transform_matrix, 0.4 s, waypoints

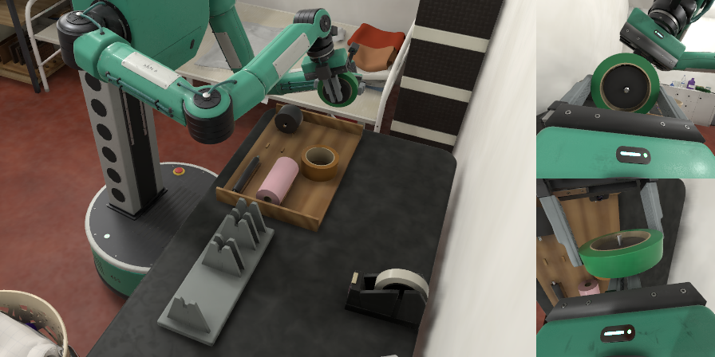R 598 89 212, 37 11 -92, 88 27 39, 7. L 585 128 214, 26 -90 35, -96 -28 0, 107. Camera 1030 -1030 992, -36 64 -67, 86 51 3
right matrix: -0.289 0.883 0.370 0.598 0.957 0.267 0.108 0.089 -0.003 0.386 -0.923 0.212; gripper: 0.007
left matrix: -0.096 -0.960 0.262 0.585 0.333 -0.279 -0.901 0.128 0.938 0.001 0.346 0.214; gripper: 0.107

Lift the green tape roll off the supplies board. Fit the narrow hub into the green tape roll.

right matrix: -0.284 0.886 0.366 0.595 0.959 0.264 0.104 0.099 -0.005 0.381 -0.925 0.213; gripper: 0.000
left matrix: -0.096 -0.960 0.263 0.585 0.334 -0.279 -0.900 0.128 0.938 0.001 0.347 0.214; gripper: 0.097
